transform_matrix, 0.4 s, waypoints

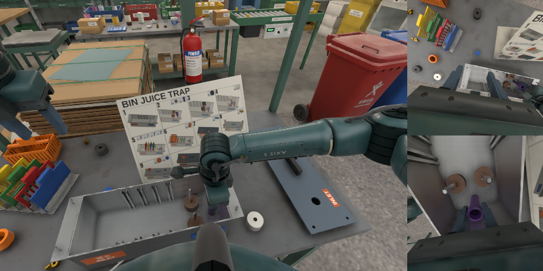R 365 -12 77, 1 0 -100, 97 25 1, 30. L 380 334 317, 16 5 -99, 26 -97 0, 56. Base. Camera 112 3 571, 72 2 -69, 3 -100 0
right matrix: -0.248 0.969 0.010 0.365 0.969 0.248 0.002 -0.012 0.000 0.010 -1.000 0.077; gripper: 0.030
left matrix: 0.952 0.262 0.160 0.380 0.257 -0.965 0.048 0.334 0.167 -0.005 -0.986 0.317; gripper: 0.056
base: 0.000 0.000 0.000

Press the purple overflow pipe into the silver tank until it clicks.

right matrix: -0.257 0.966 0.010 0.364 0.967 0.257 0.002 -0.012 0.000 0.010 -1.000 0.079; gripper: 0.044
left matrix: 0.915 0.374 0.154 0.412 0.368 -0.927 0.066 0.347 0.167 -0.004 -0.986 0.283; gripper: 0.066
